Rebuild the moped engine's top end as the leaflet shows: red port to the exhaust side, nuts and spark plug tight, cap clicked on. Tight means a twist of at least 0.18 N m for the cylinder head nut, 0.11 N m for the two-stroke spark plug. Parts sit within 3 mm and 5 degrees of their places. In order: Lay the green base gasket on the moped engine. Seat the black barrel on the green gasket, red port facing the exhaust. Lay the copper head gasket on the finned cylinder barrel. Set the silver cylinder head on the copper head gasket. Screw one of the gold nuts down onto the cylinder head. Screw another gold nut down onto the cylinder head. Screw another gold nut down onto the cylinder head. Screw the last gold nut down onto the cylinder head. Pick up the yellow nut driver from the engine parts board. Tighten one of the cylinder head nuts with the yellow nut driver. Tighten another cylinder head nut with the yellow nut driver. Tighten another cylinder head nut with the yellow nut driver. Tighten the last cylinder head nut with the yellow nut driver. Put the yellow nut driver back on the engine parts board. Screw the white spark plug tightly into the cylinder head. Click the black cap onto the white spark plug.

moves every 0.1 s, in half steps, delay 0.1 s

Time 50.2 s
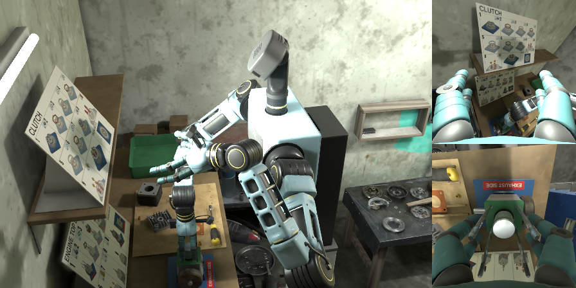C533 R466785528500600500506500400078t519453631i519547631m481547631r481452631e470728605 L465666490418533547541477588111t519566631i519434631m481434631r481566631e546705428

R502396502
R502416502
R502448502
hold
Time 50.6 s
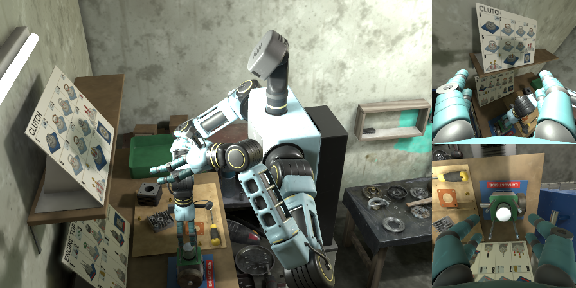C533 R466768528500600499506500400078t519453631i519547631m481547631r481452631e467723605 L465666490418533547541477588111t519566631i519434631m481434631r481566631e546705428

hold
hold
hold
R494478517t500488500i500512500m500512500r500488500
R487460536499500504500t500487500i500513500m500513500e481466533
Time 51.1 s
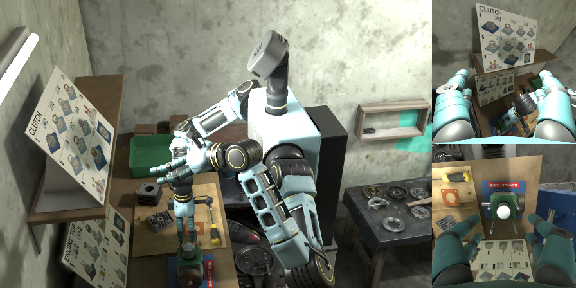C533 R467766528500600500506500400078t519453631i519547631m481547631r481452631e467722604 L465666490418533547541477588111t519566631i519434631m481434631r481566631e546705428

R470458573496502511500e475454576
R457470607493504519500
R445488635490506528500
R439500652487508538500
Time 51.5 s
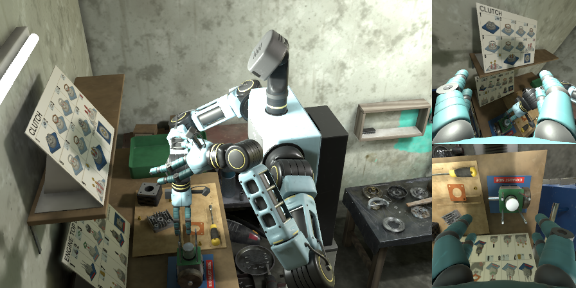C533 R462760537495600498505498400103t519440631i519559632m481559631r481441631e464717614 L465667490418532547541477588111t519566631i519434631m481434631r481566631e546705428

R438512657484508543500r500499500
R438520659484508545500
R436524657484510541500
R436528657487510534500
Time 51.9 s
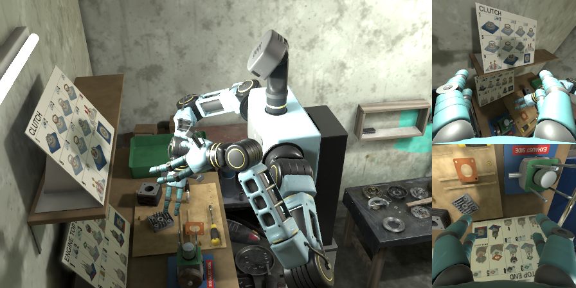C533 R450762564470595489502489401104t519440631i519560631m481560631r481440631e475713650 L465666490418532547541477588111t519566631i519434631m481434631r481566631e546706428

R434532657491510522500
R434536655497510507500
R432542655503510490500
R431546651507510477500
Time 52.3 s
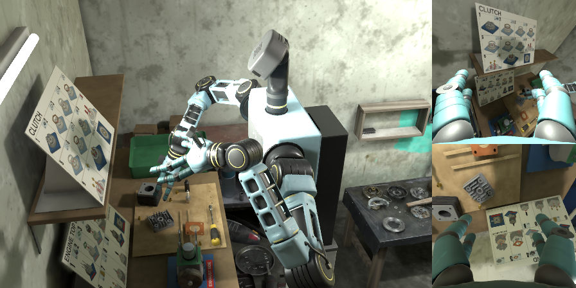C533 R440766586459590485499483401104t519440631i519560631m481560631r481440631e488706665 L465666490418532547541477588111t519566631i519434631m481434631r481566631e546705428

R431550650509510464500
R430556646512510458500
R434566641513510454500
R436576633514508456500
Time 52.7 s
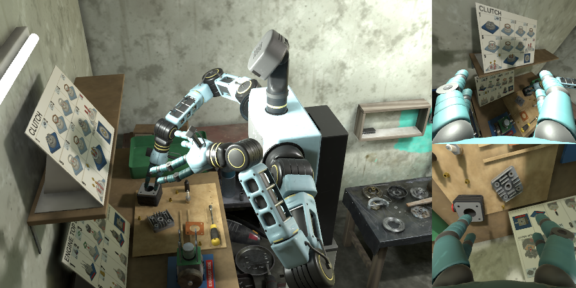C533 R429775611474596491491489401104t519440631i519560631m481560631r481440631e493702670 L465666490418533547541477588111t519566631i519434631m481434631r481566631e546705428

R447588611513506462500
R460596589510506472500
R476592556
R490580532505502493500
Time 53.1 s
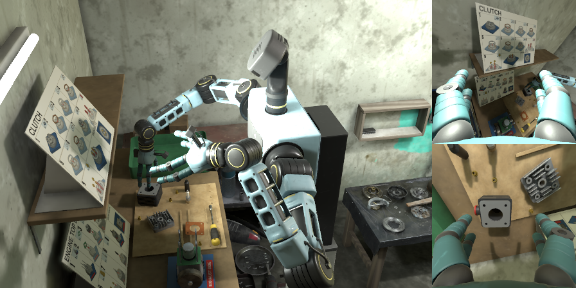C533 R419791632498600498485498401104t519440631i519560631m481560631r481440631e485709661 L465666490418533547541477588111t519566631i519434631m481434631r481566631e546705428

R498554512
R503530504
hold
hold
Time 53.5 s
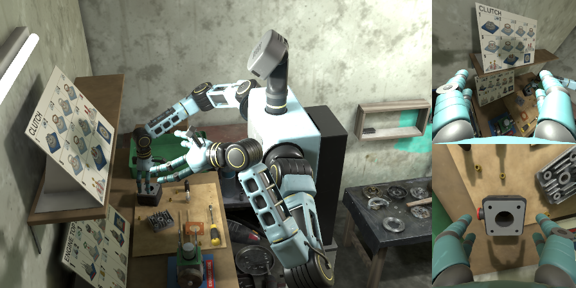C533 R418799635500600499484499401104t519440631i519560631m481560631r481440631e483712659 L465666490418533547541477588111t519566631i519434631m481434631r481566631e546705428

hold
R502498498
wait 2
R501498496
hold
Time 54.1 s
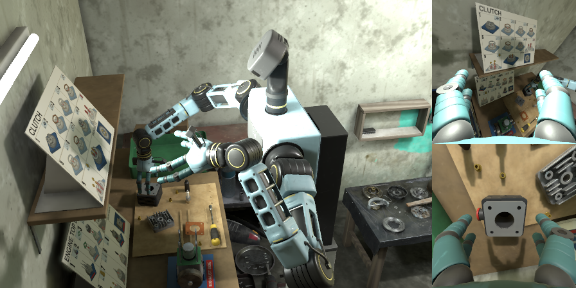C533 R418800635500600500485500401104t519440631i519560631m481560631r481440631e483713659 L465666490418533547541477588111t519566631i519434631m481434631r481566631e546705428

hold
hold
R502498500
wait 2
R502514502
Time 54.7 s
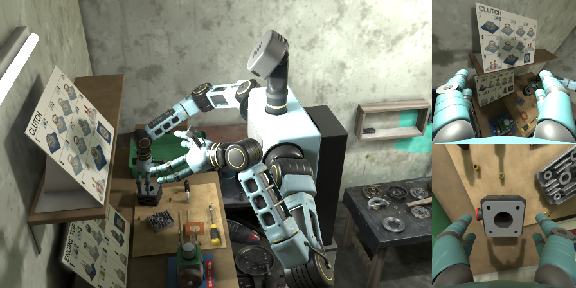C533 R418800634500600500485500401104t519440631i519560631m481560631r481440631e483713659 L465666490418533547541477588111t519566631i519434631m481434631r481566631e546705428

R502530502
R504544501e489516481
R502550502e489518477
R502546502
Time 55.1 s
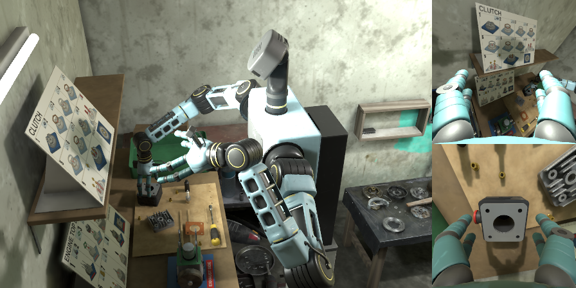C533 R418804634500600500485500401104t519440631i519560631m481560631r481440631e483714657 L465666490418533547541477588111t519566631i519434631m481434631r481566631e546705428

R502538502
R502524500
hold
hold
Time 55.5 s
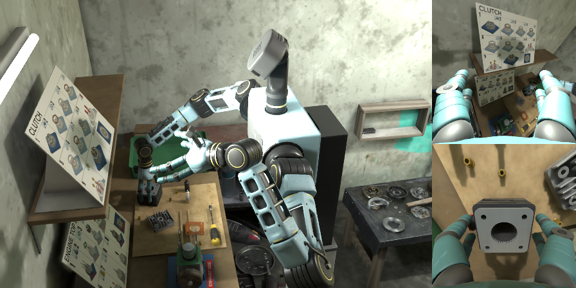C533 R418810634500600500485500401104t519440631i519560631m481560631r481440631e481717654 L465666490418533547541477588111t519566631i519434631m481434631r481566631e546705428

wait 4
R502500502
hold
hold
hold
Rt500505500i500496500m500496500r500504500
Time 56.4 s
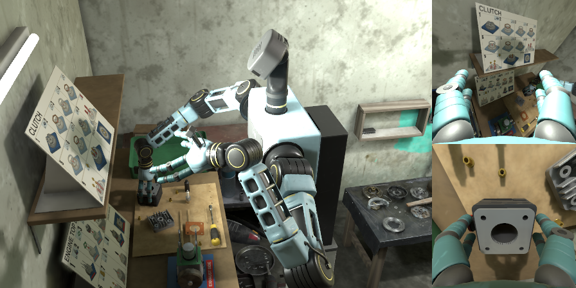C533 R418811635500600500485500401104t519440631i519560631m481560631r481440631e481717654 L465666490418533547541477588111t519566631i519434631m481434631r481566631e546705428

hold
Rt500505500i500496500m500496500r500504500
Rt500505500i500496500m500496500r500504500
Rt500505500i500496500m500496500r500504500
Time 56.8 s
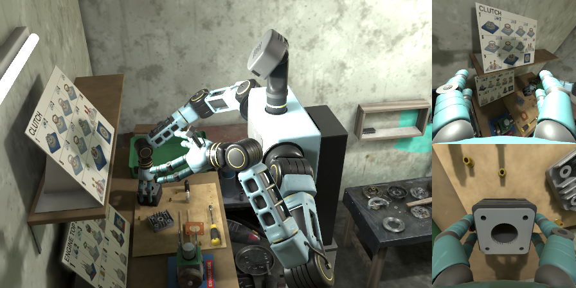C533 R418811635500600500485500401093t519446631i519555632m481555631r481445631e481717654 L465666490418533547541477588111t519566631i519434631m481434631r481566631e546705428

Rt500505500m500496500r500504500
Rt500505500i500496500m500496500r500504500
Rt500505500m500496500r500504500
Rt500499500i500496500m500496500r500504500
Rt500499500i500501500m500501500r500504500
Rr500504500
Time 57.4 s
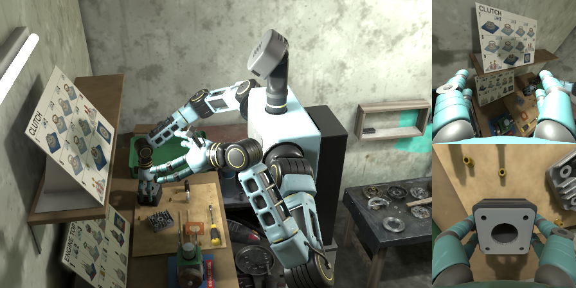C533 R418811635500600500485500401086t519450631i519552631m481552631r481451631e481717654 L465666490418533547541477588111t519566631i519434631m481434631r481566631e546705428

Rt500507501i500491501m500491501r500509501
Rt500520500i500471499m500471499r500527499
Rt500531496i500454492m500454492r500544492
R502494500t500532495i500451490m500451490r500548489
R502470500500502500500
R504440497500504500500
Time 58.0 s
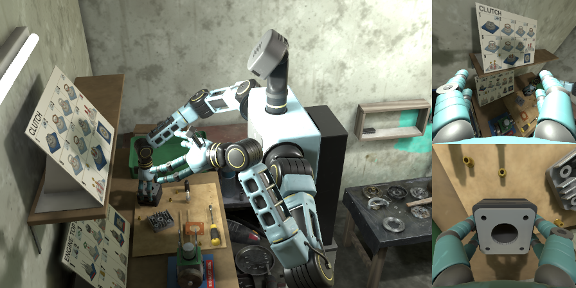C533 R418811635500600500485500401080t519454631i519549632m481549632r481453632e481717654 L465666490418533547541477588111t519566631i519434631m481434631r481566631e546705428

R508400485500512500500
R517374467500520500500
R530368441500526500500
R539358420500532500500
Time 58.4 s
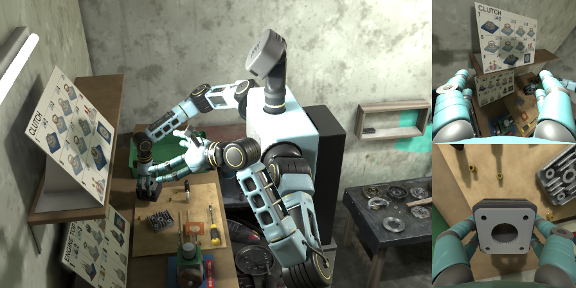C533 R419798632500600500478500403079t519454631i519549632m481549632r481453632e484710660 L465666491418533547541477588111t519566631i519434631m481434631r481566631e546705428

R544370403500536500500
R549382392500542500500e493474505
R554402385500544500500e485484494
R557412381500546500500e477494483
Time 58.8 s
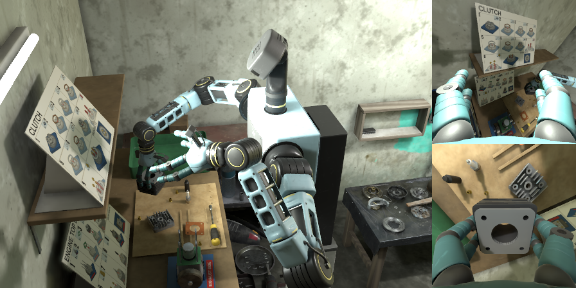C533 R425781619500600500461500408079t519454631i519549632m481549632r481453632e485707663 L465666491418533547541477588111t519566631i519434631m481434631r481566631e546705428

R559420376498548500500e470502472
R561426374498550500500e462506463
R562432372498552500500e455510452
R562436370500552500500e449512441
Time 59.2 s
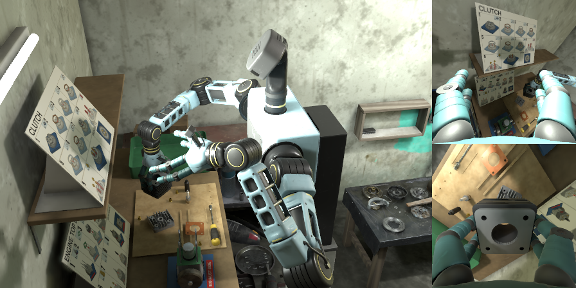C533 R434770600500600500438500422079t519454631i519549632m481549632r481453632e481706659 L465666491418533547541477588111t519566631i519434631m481434631r481566631e546705428

R562440370500552500500e445516429
R564442367500552500500e444516417
R564446367498550500500e446518409
R564448367498548500500e449516398
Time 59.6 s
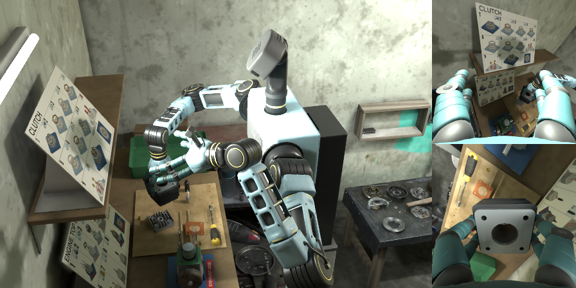C533 R443761579500600501418501443079t519454631i519549632m481549632r481453632e473709649 L465666490418533547541477588111t519566631i519434631m481434631r481566631e546705428

R566454369498546500500e454514390
R566456369498544500500e457506383
R566462367498542500500e460490378
R566468367498540500500e467484373
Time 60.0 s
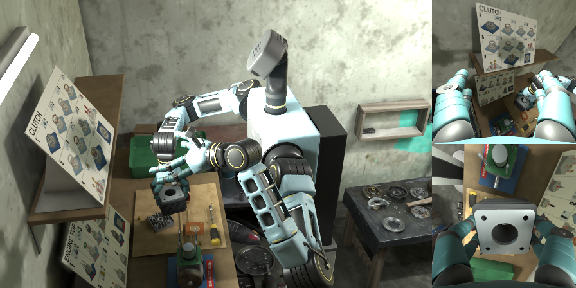C533 R454754554500600500404500470079t519454631i519549632m481549632r481453632e463712627 L465667490418533547541477588111t519566631i519434631m481434631r481566631e546705428

R562478374500534500500e480488376
R558492384500528500500e493498384
R546512412498520500500e503508413
R532526443498514500500e508514444
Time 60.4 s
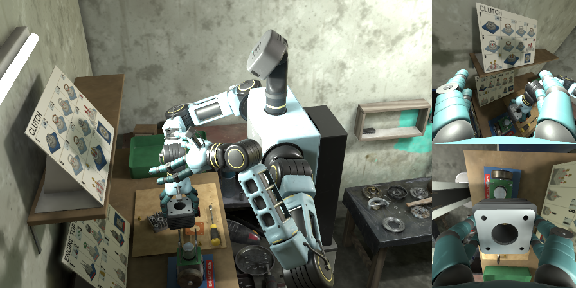C533 R464753534500600501401500489079t519454631i519549632m481549632r481453632e461711607 L465667490418533547541477588111t519566631i519434631m481434631r481566631e546705428

R518522473e506512475
R509512493498504500500e503506490
Re500500498
hold
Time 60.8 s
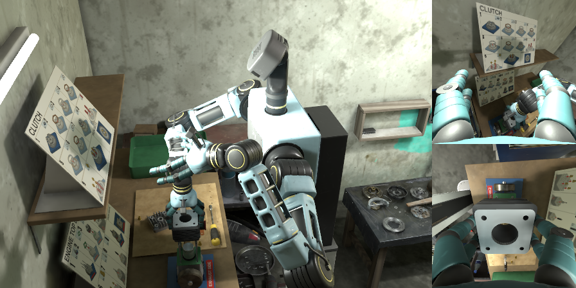C533 R467757528500600500400500494079t519454631i519549632m481549632r481453632e462713604 L465667490418533547541477588111t519566631i519434631m481434631r481566631e546705428

hold
hold
R503498504
R503506504
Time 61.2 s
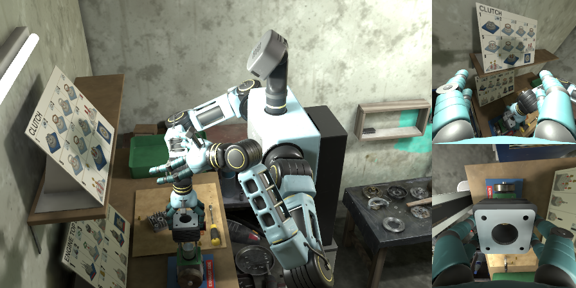C533 R467758528500600500400500494079t519454631i519549632m481549632r481453632e462713604 L465667490418533547541477588111t519566631i519434631m481434631r481566631e546705428

R503512504
R503512504
R503506504
hold
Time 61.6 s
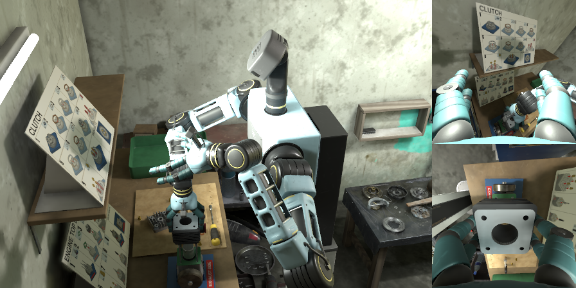C533 R467761528500600500400500494079t519454631i519549632m481549632r481453632e463714604 L465667490418533547541477588111t519566631i519434631m481434631r481566631e546705428

hold
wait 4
R505488505
hold
hold
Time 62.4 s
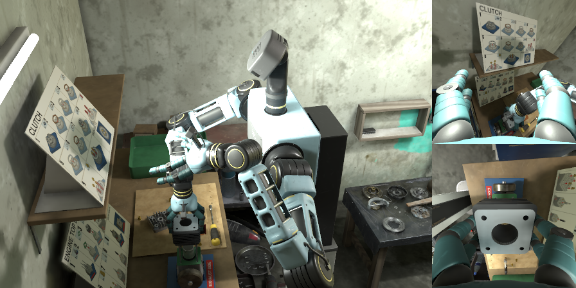C533 R467762528500600500400500494079t519454631i519549632m481549632r481453632e463714605 L465667490418533547541477588111t519566631i519434631m481434631r481566631e546705428

hold
hold
R503510504
R503528504
R503544506
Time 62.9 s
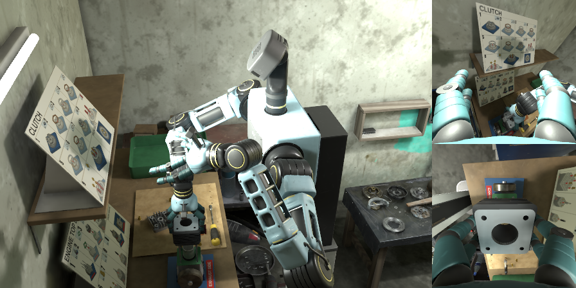C533 R467764529500600500400500494079t519454631i519549632m481549632r481453632e463715605 L465667490418533547541477588111t519566631i519434631m481434631r481566631e546705428

R503548506
R503550506
R503552506
R503552506
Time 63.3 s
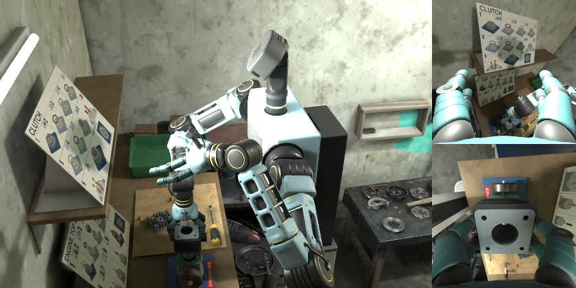C533 R467773529500600500400500494079t519454631i519549632m481549632r481453632e465719606 L465667490418533547541477588111t519566631i519434631m481434631r481566631e546705428

R503552506
R503548506e508514497
R503540506e505510495
R503524506e503506495
